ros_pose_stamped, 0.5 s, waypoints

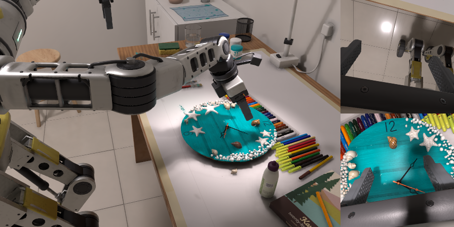R 661 -138 102, 46 -2 -89, -4 -100 0, 81. L 346 318 238, 0 0 -100, 0 -100 0, 110. Camera 281 -778 589, 21 79 -58, 96 -26 -1
right_pose: {position: {x: 0.6608, y: -0.1385, z: 0.1022}, orientation: {x: 0.971, y: -0.020, z: 0.238, w: 0.006}}
right_gripper: {position: 0.0810}
left_pose: {position: {x: 0.3455, y: 0.3182, z: 0.2378}, orientation: {x: 1.000, y: 0.001, z: 0.000, w: 0.001}}
left_gripper: {position: 0.1100}

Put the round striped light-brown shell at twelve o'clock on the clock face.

right_pose: {position: {x: 0.5610, y: -0.1531, z: 0.1416}, orientation: {x: 0.982, y: -0.020, z: 0.189, w: 0.007}}
right_gripper: {position: 0.1100}
left_pose: {position: {x: 0.3454, y: 0.3181, z: 0.2380}, orientation: {x: 1.000, y: 0.001, z: 0.000, w: 0.000}}
